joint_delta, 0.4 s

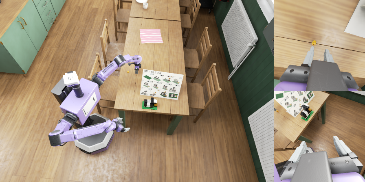R joints 158 37 42 106 -11 -53 -12, 505 -70 1092, 31 57 -76, 88 -48 0, 94. L joints 141 32 -59 87 40 -59 -43, 293 685 818, 0 -1 -100, 34 -94 1, 36. Torso joints 635. Base. Camera 772 -557 2431, -19 51 -84, 91 40 4

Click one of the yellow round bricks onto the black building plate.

L475547507440498493499500 B500500500
